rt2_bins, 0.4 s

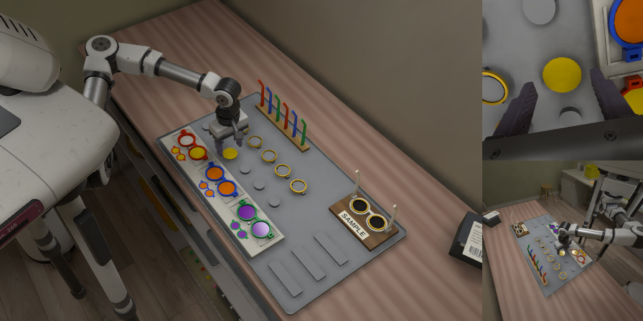R 649 -117 46, 0 0 -100, -94 33 0, 61. Base. Camera -111 -735 1134, 52 39 -76, 59 -81 -1

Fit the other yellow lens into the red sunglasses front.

0 128 127 124 128 128 128 114 128 128 128
